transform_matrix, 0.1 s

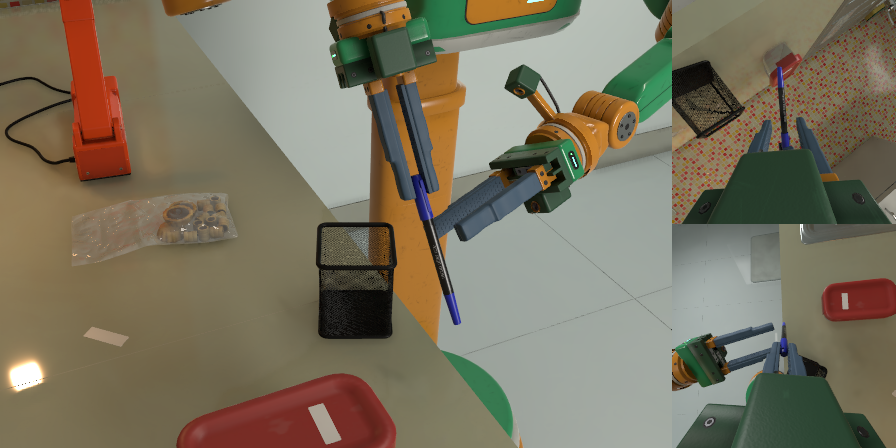R 390 -276 194, 45 10 -89, -12 -98 -17, 11. L 411 -247 151, 27 -95 -16, 85 16 50, 36. Camera 917 -588 563, -76 33 -56, 40 91 0
right matrix: 0.884 -0.118 0.451 0.390 -0.182 -0.978 0.100 -0.276 0.430 -0.171 -0.887 0.194; gripper: 0.011
left matrix: 0.449 0.851 0.272 0.411 0.275 0.158 -0.948 -0.247 -0.850 0.500 -0.163 0.151; gripper: 0.036

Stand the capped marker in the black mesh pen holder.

right matrix: 0.884 -0.119 0.452 0.390 -0.182 -0.978 0.097 -0.275 0.430 -0.168 -0.887 0.194; gripper: 0.000
left matrix: 0.448 0.852 0.270 0.403 0.271 0.159 -0.949 -0.219 -0.852 0.499 -0.160 0.159
